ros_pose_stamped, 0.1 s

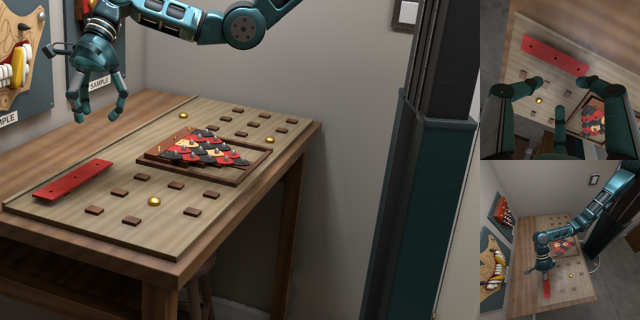R 618 87 170, 3 9 -100, -46 -88 -9, 62, tips 0 -40 153, 33 19 153, -34 19 153. Base. Camera 329 1295 601, -2 -92 -39, -100 -1 7
pose: {position: {x: 0.6178, y: 0.0866, z: 0.1699}, orientation: {x: -0.971, y: 0.237, z: -0.004, w: 0.046}}
gripper: {position: 0.0617}
thumb: {thumb_x: 0.0000, thumb_y: -0.0400, thumb_z: 0.1528}
index: {index_x: 0.0335, index_y: 0.0193, index_z: 0.1526}
middle: {middle_x: -0.0336, middle_y: 0.0194, middle_z: 0.1525}
base: {forward: 0.0000, left: 0.0000, turn_left: 0.000}

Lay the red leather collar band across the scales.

pose: {position: {x: 0.6461, y: 0.1183, z: 0.1708}, orientation: {x: -0.976, y: 0.211, z: -0.007, w: 0.055}}
gripper: {position: 0.0619}
thumb: {thumb_x: 0.0000, thumb_y: -0.0392, thumb_z: 0.1524}
index: {index_x: 0.0337, index_y: 0.0200, index_z: 0.1527}
middle: {middle_x: -0.0338, middle_y: 0.0201, middle_z: 0.1526}
base: {forward: 0.0000, left: 0.0000, turn_left: 0.001}
